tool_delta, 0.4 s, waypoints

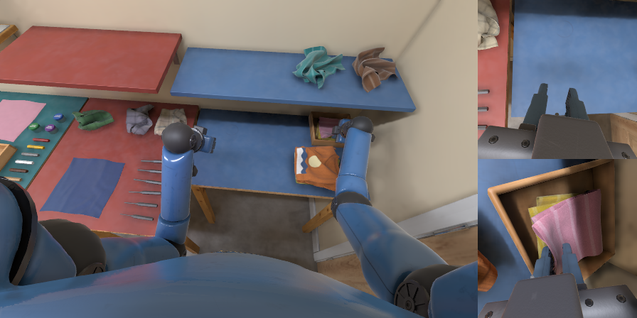R 446 736 576, 10 85 52, 16 -53 83, 17. L -109 575 408, 15 84 52, 96 0 -28, 30. Base. Camera 1584, 0 86 52, 100 0 0

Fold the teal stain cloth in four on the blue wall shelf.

R500502467485500500501 L500500500 B500500500
